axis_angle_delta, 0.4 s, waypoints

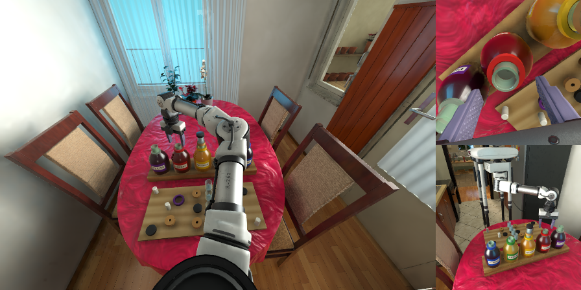R 873 77 997, 1 0 -100, -53 -85 0, 67. Base. Head -11 40. Camera 253 -17 1469, 75 -15 -64, -20 -98 0

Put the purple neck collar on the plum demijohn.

position: -5.7 0.7 -1.6; rotation: -0.80 -0.42 -0.42 0.1; gripper: 7.1
base: 0.0 0.0 0.0
